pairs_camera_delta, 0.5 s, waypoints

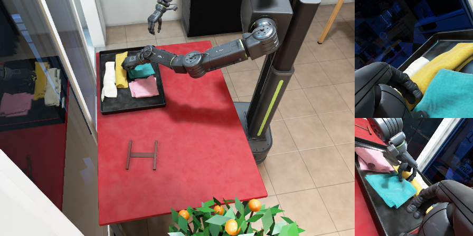R -123 -496 1657, -3 79 62, -70 43 -58, 30, tips 12 18 104, 20 61 105, 5 61 105, -9 34 56, -18 33 50. L -267 -276 1600, -24 47 85, 96 21 16, 18, tips 13 -24 104, 20 -55 105, 5 -55 105, -8 -34 55, -18 -33 48. Base. Camera 1161, 1 -59 -81

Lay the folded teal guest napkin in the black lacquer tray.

R: position x=+0 y=+0 z=+0 rotation rx=+0.0 ry=+0.1 rz=+0.7 grip=-1 thumb thumb_x=+0 thumb_y=+0 thumb_z=+0 index index_x=+0 index_y=+0 index_z=+0 middle middle_x=+0 middle_y=+0 middle_z=+0 ring ring_x=+0 ring_y=+0 ring_z=+0 little little_x=+0 little_y=+0 little_z=+0 | L: position x=-11 y=-8 z=-15 rotation rx=+0.5 ry=-2.8 rz=+2.1 grip=+1 thumb thumb_x=+0 thumb_y=+0 thumb_z=+0 index index_x=+0 index_y=-1 index_z=+0 middle middle_x=+0 middle_y=+0 middle_z=+0 ring ring_x=+0 ring_y=+0 ring_z=+0 little little_x=+0 little_y=+0 little_z=+0 | base forward=+0 left=+0 turn_left=+0.0
